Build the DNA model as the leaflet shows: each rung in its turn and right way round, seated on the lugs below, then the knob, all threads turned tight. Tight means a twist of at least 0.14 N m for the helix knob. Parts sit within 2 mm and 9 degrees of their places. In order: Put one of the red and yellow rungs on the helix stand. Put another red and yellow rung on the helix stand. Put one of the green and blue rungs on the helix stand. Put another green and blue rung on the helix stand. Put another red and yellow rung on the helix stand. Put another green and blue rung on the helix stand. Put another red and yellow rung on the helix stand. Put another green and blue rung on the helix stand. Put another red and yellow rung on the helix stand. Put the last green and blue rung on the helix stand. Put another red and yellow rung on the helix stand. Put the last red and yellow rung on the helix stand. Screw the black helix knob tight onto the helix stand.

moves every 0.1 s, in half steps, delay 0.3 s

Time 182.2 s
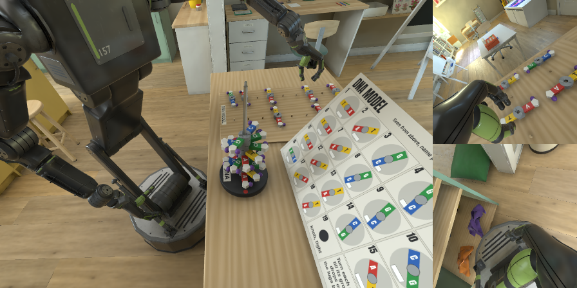C545 R419689355554548570513577437096t515488623i521606624m504606625r487607622l472604602e346587349 L587607445500600490400500502029t515475624i524430626m507431625r490460566l478461560e510524492

hold
L498498499
L500500497
L501516496502500501500
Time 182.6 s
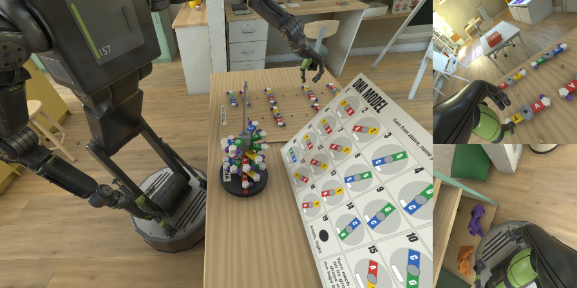C545 R419689354554548570513577437096t515488623i521606624m504606625r487607622l472604602e346587349 L590610448500600491400500500029t515475624i524430626m507431625r490460566l478461560e510525491

L500532494502502501500
L500536494
L501530496
L501524498
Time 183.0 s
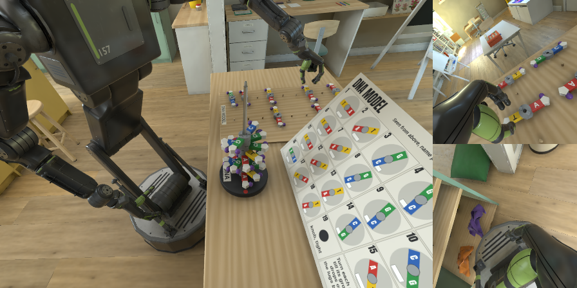C545 R419689354554548570513577437096t515488623i521606624m504606625r487607622l472604602e346587349 L590613448500600491400500500029t515475624i524430626m507431625r490460566l478461560e511526490

L498520499
L498512499
hold
hold
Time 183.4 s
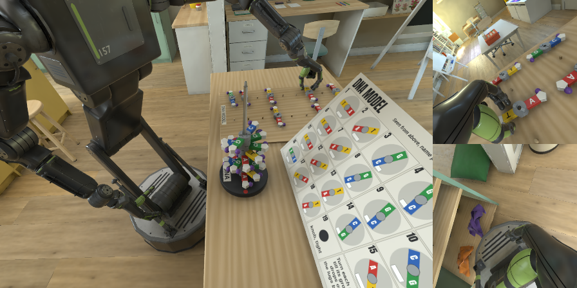C545 R419689354554548570513577437096t515488623i521606624m504606625r487607622l472604602e346587349 L590619447500600491400500500029t515475624i524430626m507431625r490460566l478461560e513528487

Lt500494500i500507500m500506500
Lt500496500i500504500m500502500
Lt500491498i499505499m500504499r500499499l501500499
Lt501484495i499507497m499508497r500500497l501500497
Lt502480493i499510497m499510496
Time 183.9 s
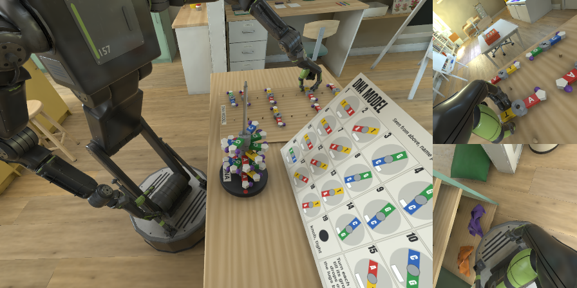C545 R419689354554548570513577437096t515488623i521606624m504606625r487607622l472604602e346587349 L590620447500600491400500500023t515472625i524434626m506434625r490460566l478461560e513529487

Li499508498r500500497l501500497
L498494499r500500497l501499497
L498480499m500508497r500500497
L497462497t501485495i499509497r500500497l500500498
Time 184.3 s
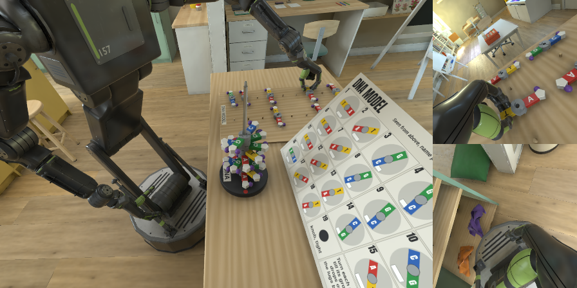C545 R419689354554548570513577437096t515488623i521606624m504606625r487607622l472604602e346587349 L590621447500600491400500500011t516464623i524438624m506438624r490460564l479461557e513529487

L491436489r500499497l500500498
L483420477
L469418457e486470522
L453426438t501484494r500499498l500499499
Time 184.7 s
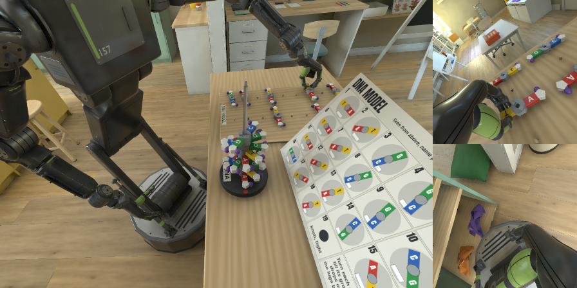C545 R419689354554548570513577437096t515488623i521606624m504606625r487607622l472604602e346587349 L590617447500600491400500500011t516464623i524438625m506438624r490460560l479460554e512528488

L447432427
L447436424
L447436424r500499499l500499499
L445436423
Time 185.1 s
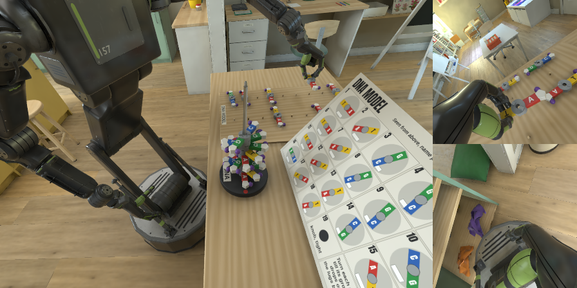C545 R419689355554548570513577437096t515488623i521606624m504606625r487607622l472604602e346587349 L583600439500600491400500500011t515464623i524438625m506438624r490459558l479460552e509522493

L445436423e516480479
L445436423499498502500e521472470
L445434423
L447434424
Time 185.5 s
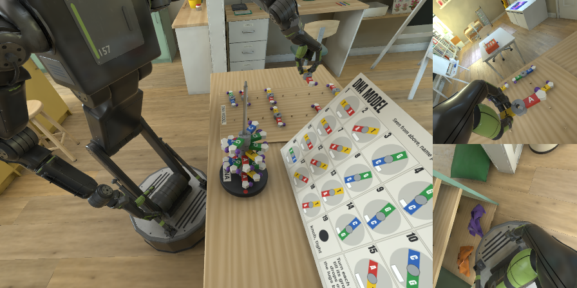C545 R419689354554548570513577437096t515488623i521606624m504606625r487607622l472604602e346587349 L572587423500600492400501500011t515464623i524438625m506438624r490458556l478459551e509520492

L447434424
L444436424
L444436424
L445436426e523456435
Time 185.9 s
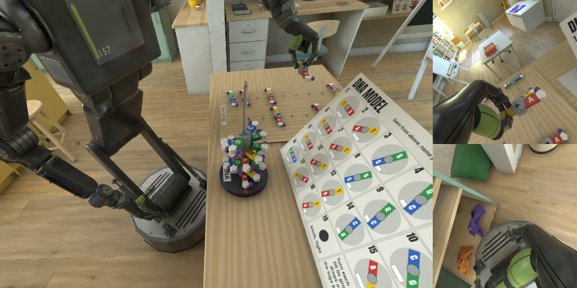C545 R419689354554548570513577437096t515488623i521606624m504606625r487607622l472604602e346587349 L560573408501600491400500499011t515464623i524438625m506438624r490458556l478458551e514514485

L447434424
L445434426
L444436424
L442440423
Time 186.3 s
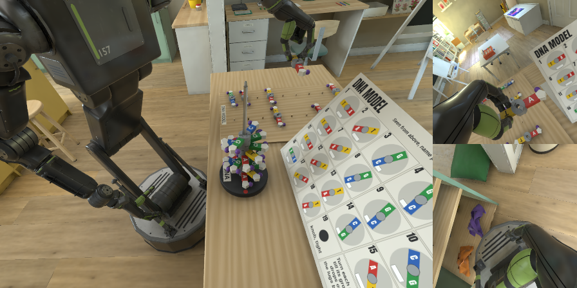C545 R419689354554548570513577437096t515488623i521606624m504606625r487607622l472604602e346587349 L548560392500600491400500499011t515464623i524438625m506438624r490458556l478458551e519507473

L442448420e501454411
L441456419499498502500e495456408
L441468422e491466410
L444482424
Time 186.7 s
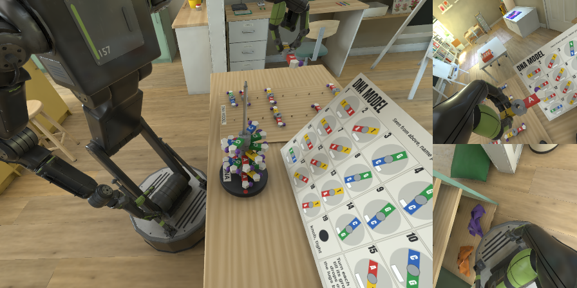C545 R419689354554548570513577437096t515488623i521606624m504606625r487607622l472604602e346587349 L536546376500600491400500499011t515464623i524438625m506438624r490458556l478458551e522498456

L446492429
L449500431
L457506443
L466506457
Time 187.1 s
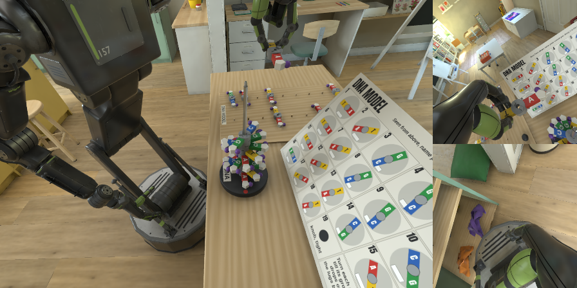C545 R419689354554548570513577437096t515488623i521606624m504606625r487607622l472604602e346587349 L524539359500600491400500498011t515464623i524438625m506438624r490458556l478458551e520490437

L482502479
hold
hold
hold
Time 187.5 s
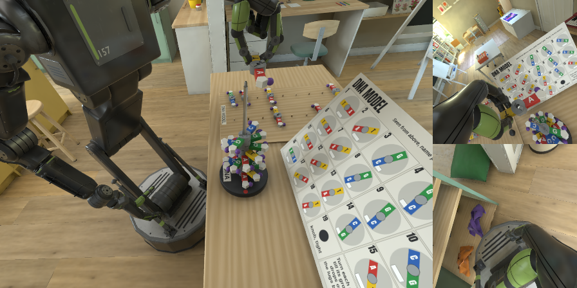C545 R419689354554547570513577437096t515488623i521606624m504606625r487607622l472604602e346587349 L514540346500600491400500498011t515464623i524438625m506438624r490458556l478458551e517490421

hold
hold
L497500500
L494502500
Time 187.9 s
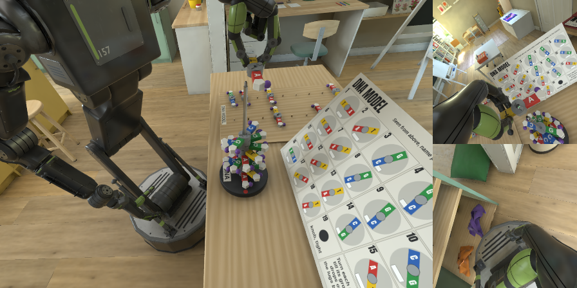C545 R419689354554548570513577437096t515488623i521606624m504606625r487607622l472604602e346587349 L514540346500600491400500498011t515464623i524438625m506438624r490458556l478458551e517490421

L490502499
L489502501e495492496
L489502501497500500500
L489502501
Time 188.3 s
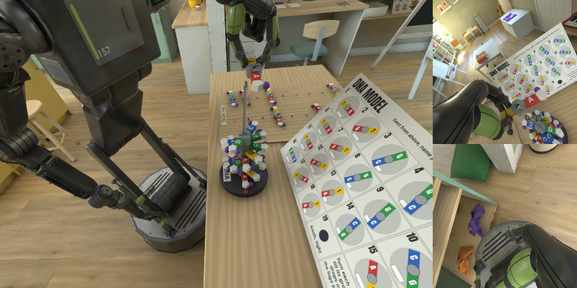C545 R419689354554547570513577437096t515488623i521606624m504606625r487607622l472604602e346587349 L513541345500600491400500499011t515464623i524438625m506438624r490458556l478458551e517490420

L492504501
L492506501
L493508502
L496508502
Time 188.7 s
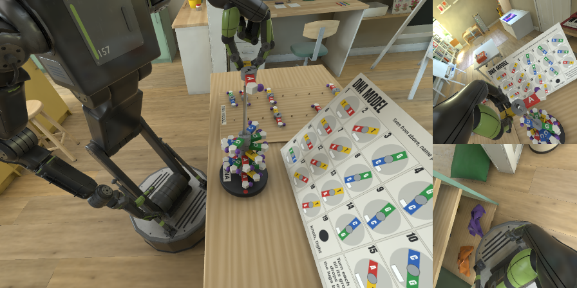C545 R419689354554547570513577437096t515488623i521606624m504606625r487607622l472604602e346587349 L510542345500599490400500498011t515464623i524438625m506438624r490458556l478458551e516489420

L499510502
L500510503
L500508503
L500504503
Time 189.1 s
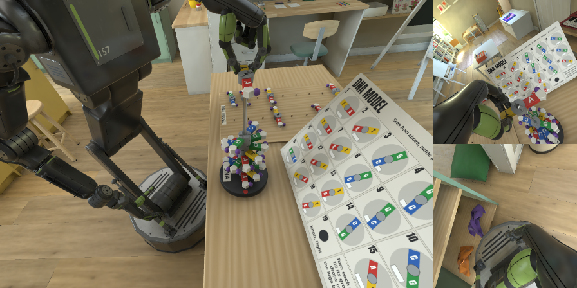C545 R419689354554547570513577437096t515488623i521606624m504606625r487607622l472604602e346587349 L509544345500599490400500499011t515464623i524438625m506438624r490458556l478458551e516490419

L499504504
L500502506
L500502503
L500502500
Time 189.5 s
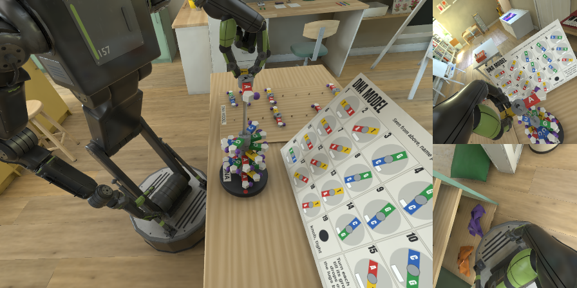C545 R419689354554547570513577437096t515488623i521606624m504606625r487607622l472604602e346587349 L509546345500599490400500498011t515464623i524438625m506438624r490458556l478458551e517491419

L501502498
L504502498
hold
L502500501
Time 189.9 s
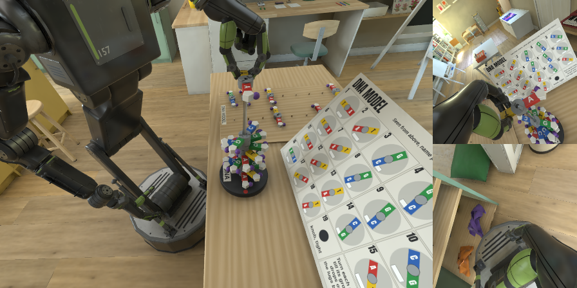C545 R419689354554547570513577437096t515488623i521606624m504606625r487607622l472604602e346587349 L509547345500599490400500498011t515464623i524438624m506438624r490458556l478458551e517492419

L499500504t502484494i498510497r499499499
L496502505
L492502503
L493502502
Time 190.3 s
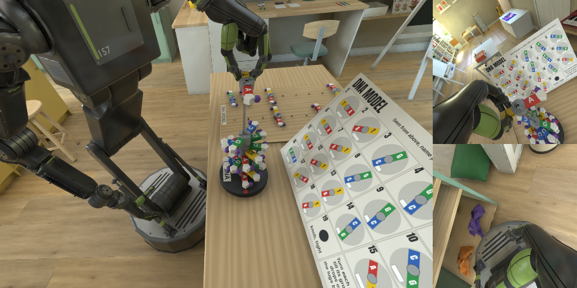C545 R419689354554547570513577437096t515488623i521606624m504606625r487607622l472604602e346587349 L510547345500599490400500499011t515464623i524438624m506438624r490458556l478458551e517492419

L496502502
L503502503
L506502502
L506502502
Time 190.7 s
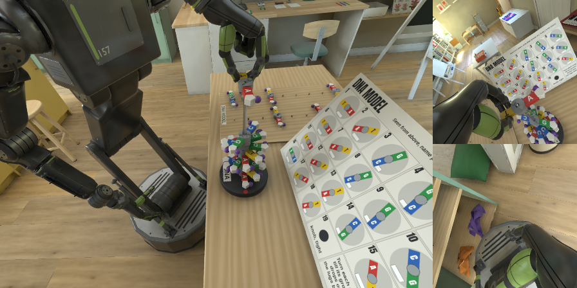C545 R419689354554547570513577437096t515488623i521606624m504606625r487607622l472604602e346587349 L509548345500599490400500498011t516464623i523438625m506438624r490457556l478458551e517492418

L502502501
L499502502
hold
L497500503
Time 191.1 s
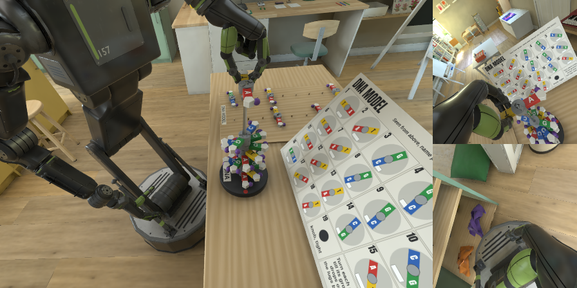C545 R419689354554547570513577437096t515488623i521606624m504606625r487607622l472604602e346587349 L510549345500599490400500499011t515464623i523439625m506438624r490457556l478458551e517493419

hold
hold
L502502501
L502522501
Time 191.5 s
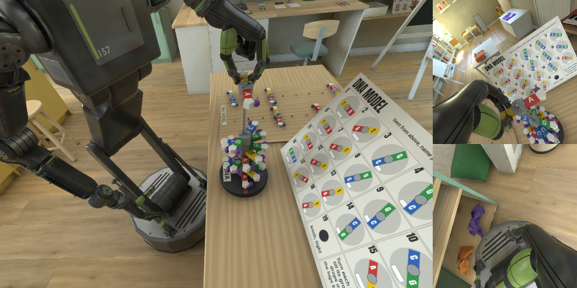C545 R419689354554547570513577437096t515488623i521606624m504606625r487607622l472604602e346587349 L509549345500599490400500499011t515464623i523439625m506438624r490457556l478458551e517493418

L502544501500502500500
L502564501498506499500
L502576501498506499500e511536496
L503578503499506502500e508536494
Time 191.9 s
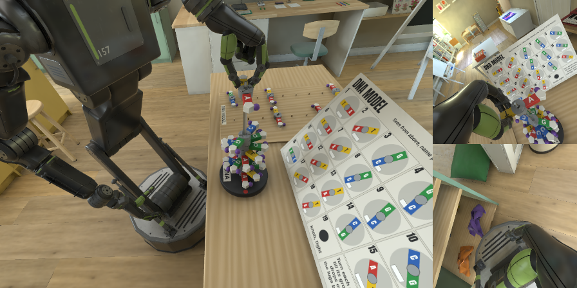C545 R419689354554547570513577437096t515488623i521606624m504606625r487607622l472604602e346587349 L509552345500599490400500499011t515464623i523439625m506438624r490457556l478458551e518494418

L502572501499506502500
L500558503498504499500
L500542503498502499500
L499524502
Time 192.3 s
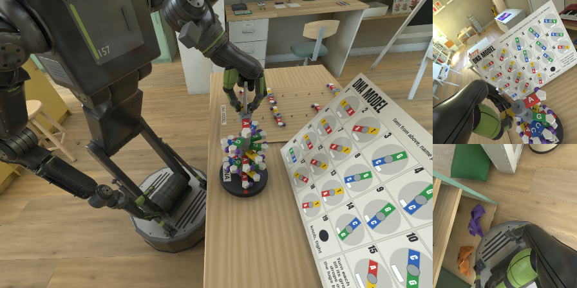C545 R419689354554547570513577437096t515488623i521606624m504606625r487607622l472604602e346587349 L510570345499599489400499504011t515464623i523439625m506438624r490457556l478458551e520504417

L499512502500496500500
L499506502500490500500
L497504503500488500500
L496502502500488500500
